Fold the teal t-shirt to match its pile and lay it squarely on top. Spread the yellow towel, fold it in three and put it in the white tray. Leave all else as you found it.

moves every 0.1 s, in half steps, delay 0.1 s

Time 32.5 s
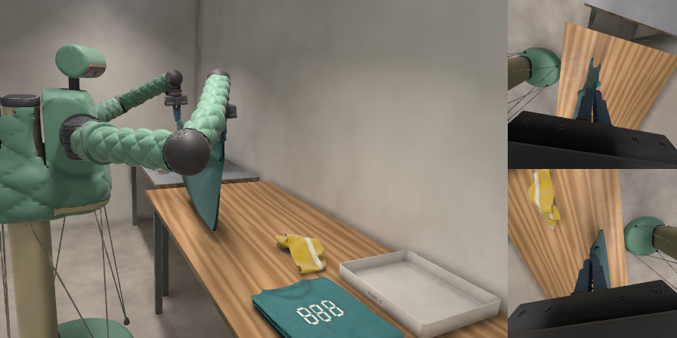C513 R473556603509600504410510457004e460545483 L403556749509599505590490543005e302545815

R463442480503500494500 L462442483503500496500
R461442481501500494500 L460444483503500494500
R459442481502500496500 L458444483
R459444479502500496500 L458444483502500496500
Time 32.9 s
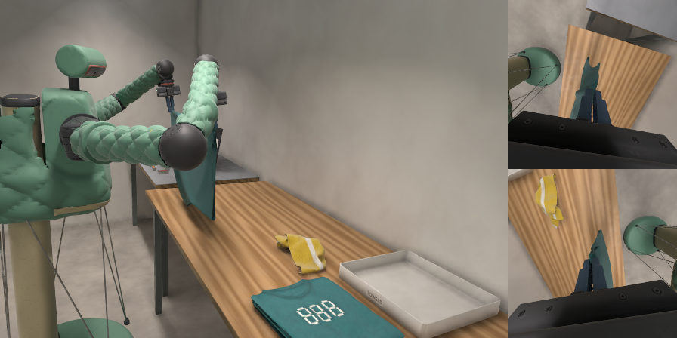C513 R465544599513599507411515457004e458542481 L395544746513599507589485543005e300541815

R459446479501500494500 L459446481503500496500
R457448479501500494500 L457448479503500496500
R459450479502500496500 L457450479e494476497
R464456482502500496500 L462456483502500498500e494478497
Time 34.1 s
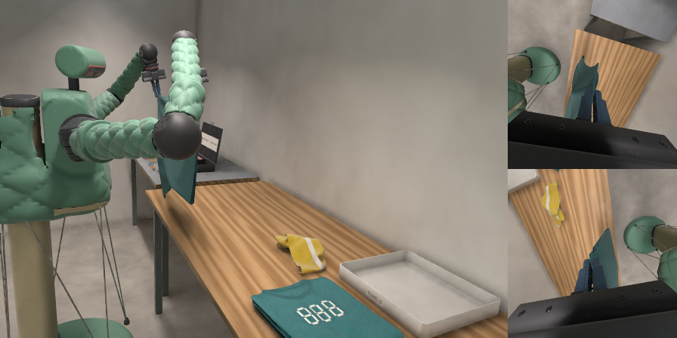C513 R451527592518598509412520458004e455535479 L381526739519598509588479542005e296533814

R519502510498500500500 L517504510500500502500
R532506516498500502500e514500512 L532508516498500504500
R543510519498500502500e509494511 L543512521
R547514520498502502500e509490511 L547516522498500502500e518496498
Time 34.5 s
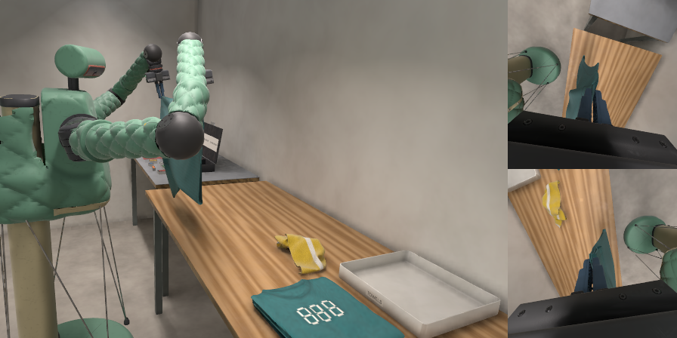C513 R455528595517598508412519457004e456535481 L385528741517598509589481542005e298534814

R549516522498500502500e514498518 L547516524498500504500e518492500
R549518524498500502500e521506524 L547518524498500504500e524498501
R551520524498500502500e525512525 L549522524
R549524522498500502500e523510527 L549524524500500502500
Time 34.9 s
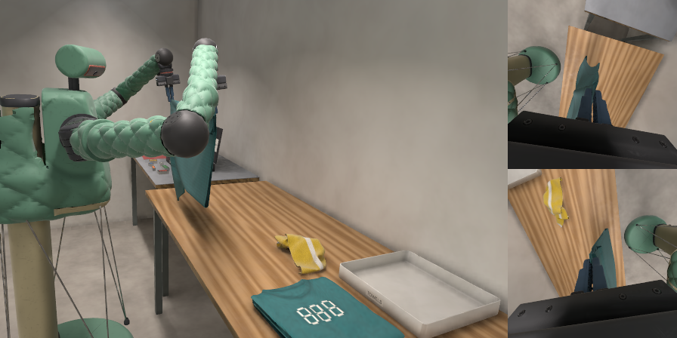C513 R467532601514599507411516457004e458534484 L397532747514599507589484543005e301533814

R549526522e521510524 L547526524500500504500
R547526520498500500500 L545528523498500502500
R545526521498500502500 L543528523498500502500
R545528521 L543530523
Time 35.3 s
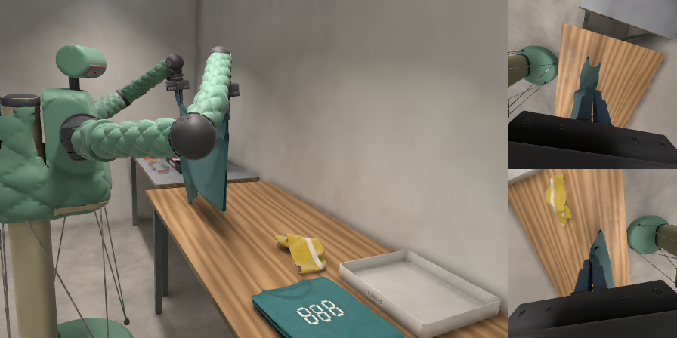C513 R478538606512599506411513457004e462536488 L408539752512599505589487543005e306535814

R545532521498500500500 L545532523500500502500
R545532521498500500500 L545534523500500502500
R545534521498500502500 L543534521500500502500
R545534519e519514526 L543536521500498502500
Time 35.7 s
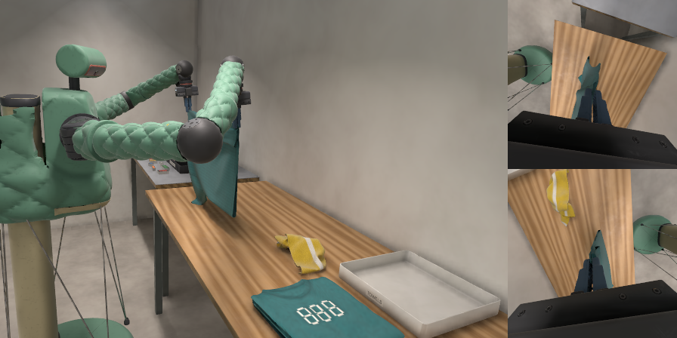C513 R488546611510599505410511457004e466539492 L418546757510599505590489543005e312538815

R543538519498500502500e517508522 L541538521500498502500
R543538519e520512528 L541538521500500502500
R541538519498500502500e522518530 L541540519500500502500
R541540519e519518526 L541542519498500504500
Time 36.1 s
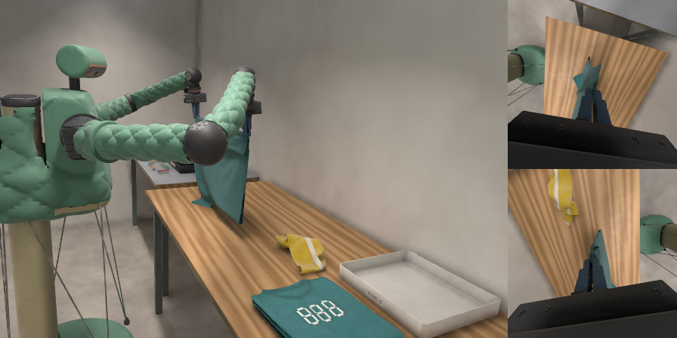C513 R498554615508600504410509457004e469541496 L428554761508600504590491543005e317541815

R540544517 L539544519
R540544517498500500500 L539544519500500502500e528514499
R538546517498500502500 L539548519500500502500e534512496
R538548517498500502500 L537550520500500502500
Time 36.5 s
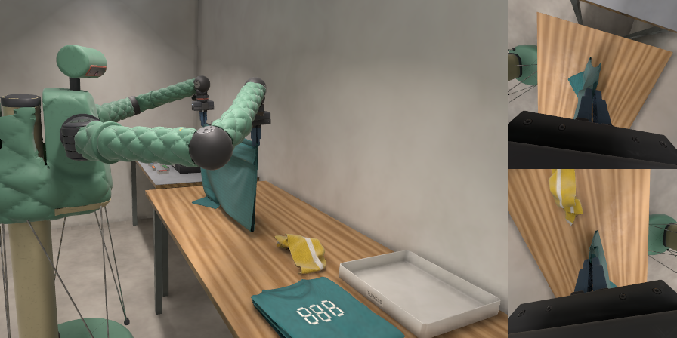C513 R507564620506600503410506457004e472545500 L437565766505600503590494543005e322544814

R538550515498502502500 L534552518500500502500
R536552518 L536552518500500502500
R536554516498500502500 L536554518498500502500
R534556514 L534554518498500502500
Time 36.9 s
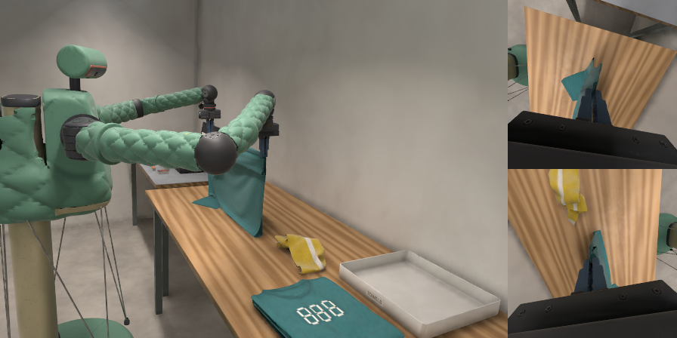C513 R515576624504600502410504457004e475549505 L445576769503600502590496543005e328548814

R534556514498500502500e518522532 L532558518500500502500
R532558516e518522534 L532560514500500502500
R532558514498500500500e518524532 L530560514500500502500
R529558511498500502500e516522530 L526556515500500502500
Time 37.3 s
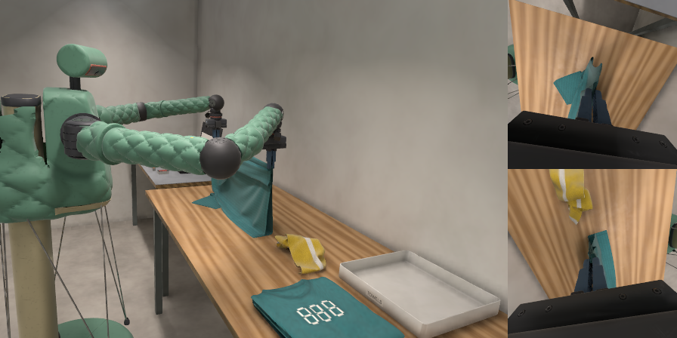C513 R523589627502600501410502457004e477553509 L453589773502600500590498543005e332552813

R526550511 L524550513500500502500
R517538508 L517540508500500502500
R511528505 L511528505
R506514499498500500500 L504516503
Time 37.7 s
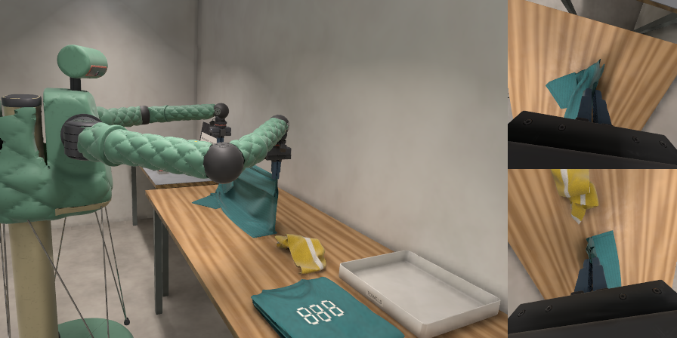C513 R528598630500600500410500457004e479557513 L458598775500600500590500543005e337557812

hold
R498498498500500500500
R498498498
hold
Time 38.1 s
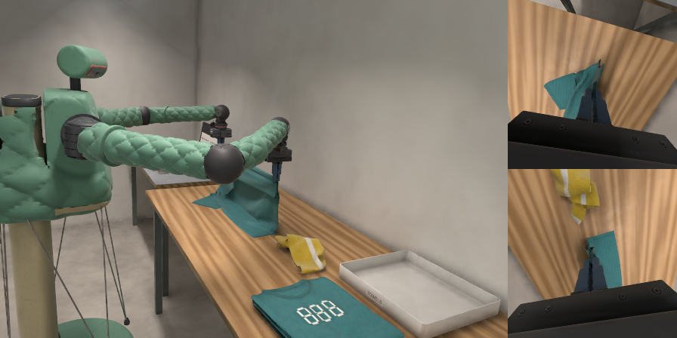C513 R528600630500600500410500457004e479558513 L458601776500600500590500543005e337558812

hold
hold
hold
hold
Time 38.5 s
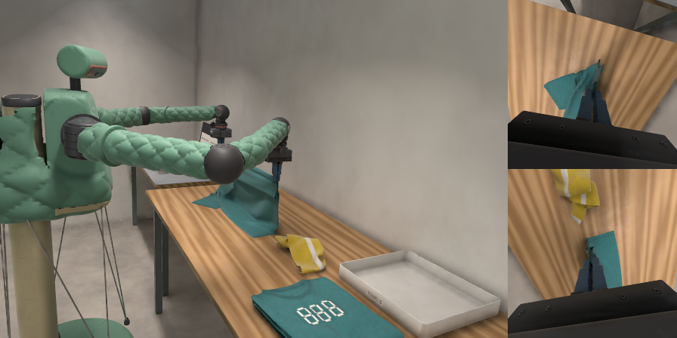C513 R528600630500600500410500457004e479558513 L459601776500600500590500543005e337558812

hold
hold
hold
hold
hold
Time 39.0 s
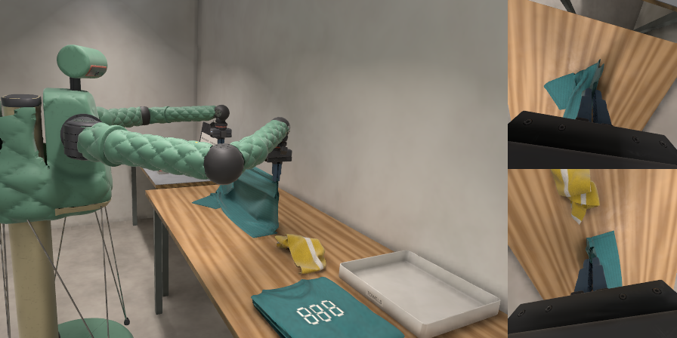C513 R528600630500600500410500457004e479558513 L459601776500600500590500543005e337558812

hold
hold
hold
hold
hold
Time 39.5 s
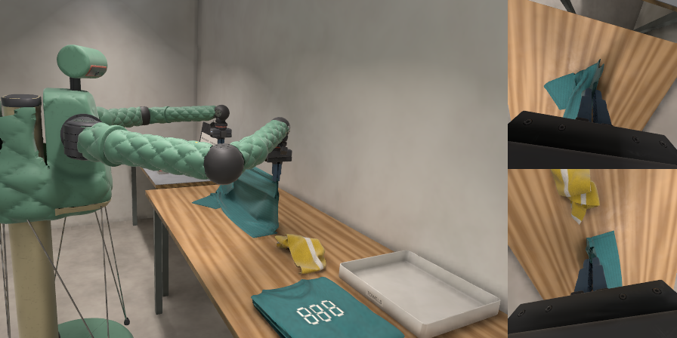C513 R528600630500600500410500457004e479558513 L459601776500600500590500543005e337558812

hold
R506500501 L504500503e518496496
R515506506 L513506508e527498493
R524512511 L524512513
R530516514 L530518514
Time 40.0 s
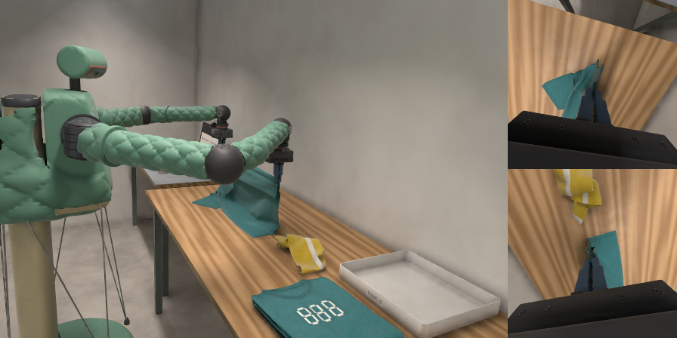C513 R530601631500600500410500457004e480558514 L460601777500600500590500543005e338557812

R536522518 L536522518
R540524517 L539522519
R539524519 L539524519
R538526517 L537526520
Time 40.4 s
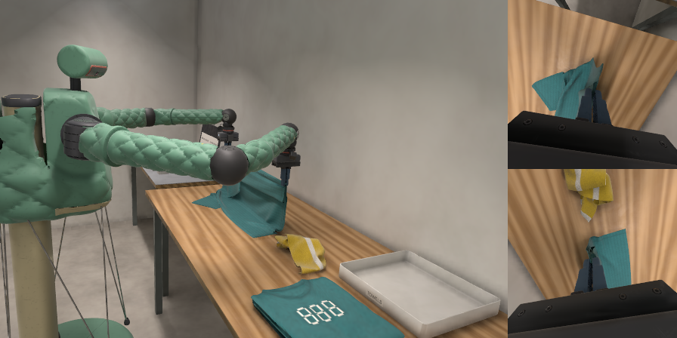C513 R539607635500600500410500457004e483560520 L469607781500600500590500543005e345559810

R536526518 L537528520
R536528516e516510546 L536528518
R536530516 L534530518
R536530518 L534532518
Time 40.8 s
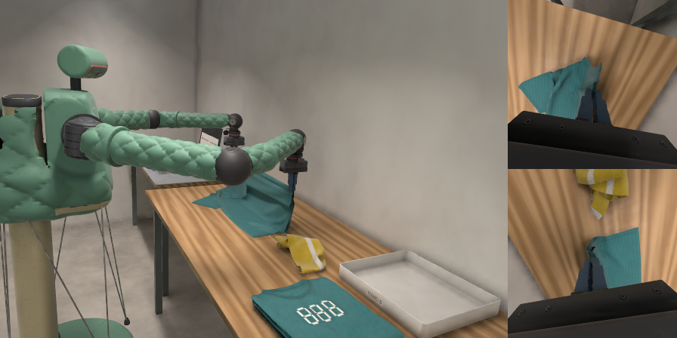C513 R547613639500600500410500457004e485562527 L478613785500600500590500543005e351562808

R534534516 L534534518
R532534516 L534534516e550516478
R532534514 L532534516e546512478
R532534514 L530534516
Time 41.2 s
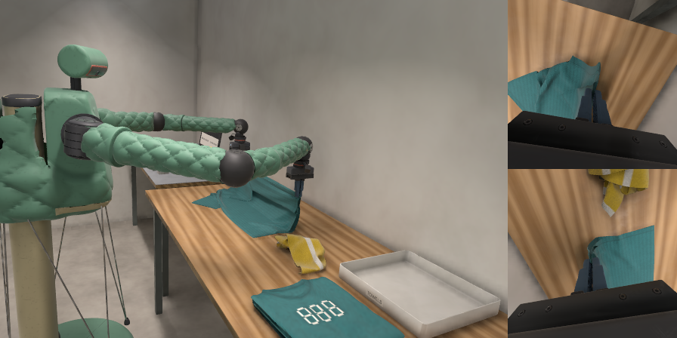C513 R554620643500600500410500457004e487565534 L485620788500600500590500543005e358564805

R532536514 L530536516
R532536514 L530538516
R532536514 L532538514
R532536514 L532538516
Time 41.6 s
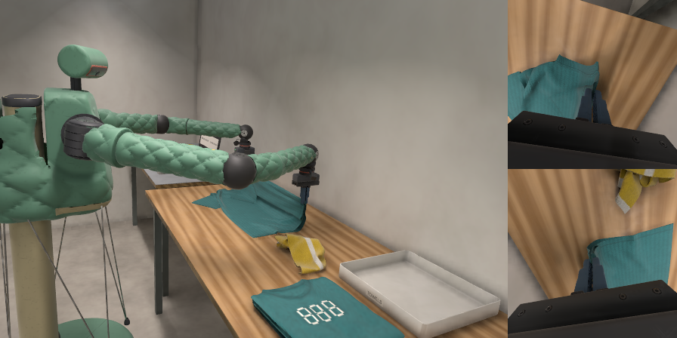C513 R563630647500600500410500457004e488569541 L493630792500600500590500543005e365567802

R532536516 L530536514
R532536514e508520564 L528536517
R530534514e508516566 L530536514
R532532514 L532536516
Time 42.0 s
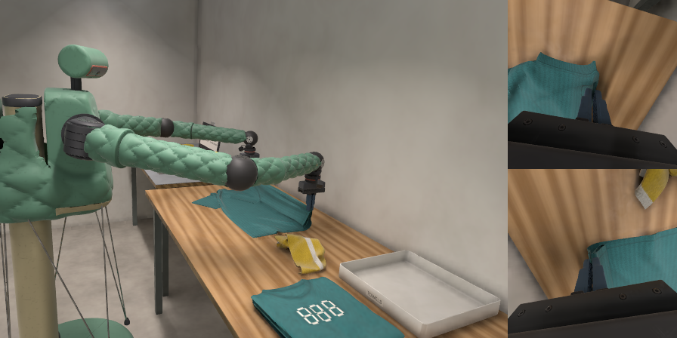C513 R569637650499600500410500457004e490572550 L499637795500600500590500543005e372571797

R532534514 L532534514
R532534514 L532532516
R532530516 L534530516
R532530518 L534530514e568516447
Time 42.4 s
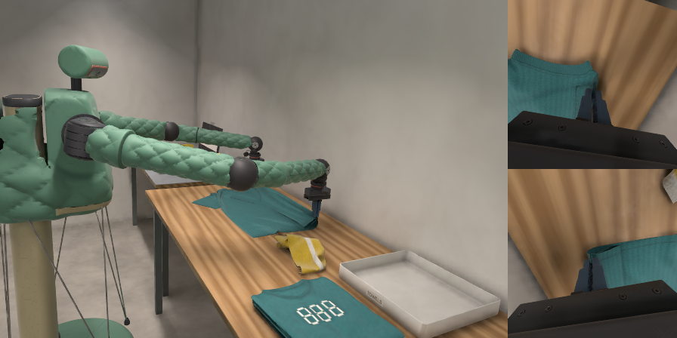C513 R577646653499600500410500457004e490576559 L507646799500600500590500543005e380575792

R532530518 L534530514
R530530518 L534528514
R529526521 L532528512
R524522517 L528524511
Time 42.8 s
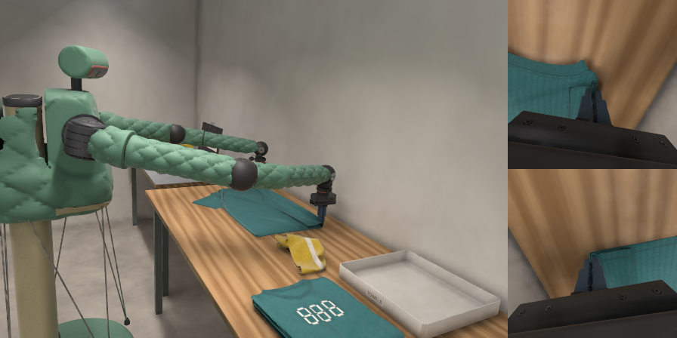C513 R585654658499600500410499457004e490579572 L516654803500600500590500543005e390578784

R520514512 L521516508
R513508506 L513508505
R502502504 L504500502
R498500500 L500498500
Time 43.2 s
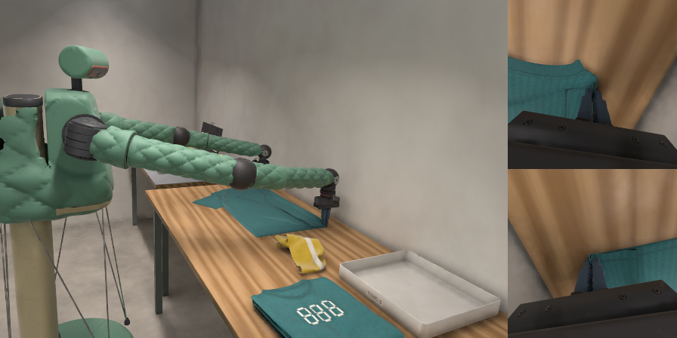C513 R590658661500600500410500457004e490581583 L521658804500600500590500543005e397580777

hold
hold
hold
hold
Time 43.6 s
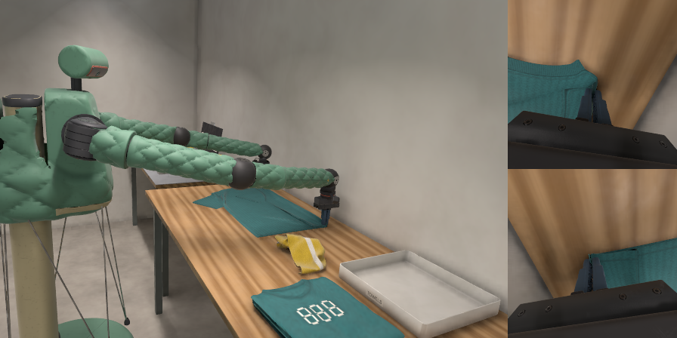C513 R590658661500600500410500457004e489581583 L521658804500600500590500543005e397580776

R496496498500500500516 L496496498500500500515
hold
hold
hold
R498496500500500500515 L498494498500500500515
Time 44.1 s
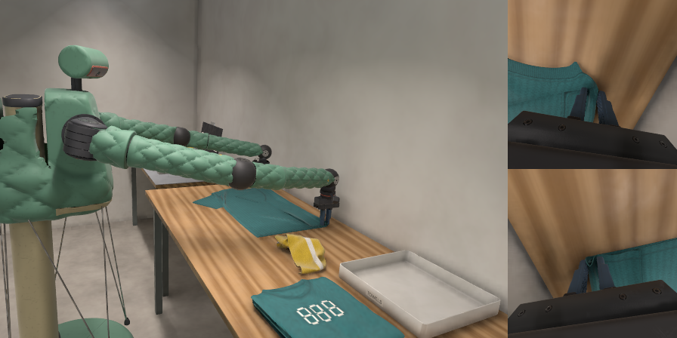C513 R590658661500600500410500457020e489581583 L521658804500600500590500543020e397580776

R500494500 L500494500
R502494502500500500510 L504494502500500500510
R506496503 L508496503
R511496505 L512496503
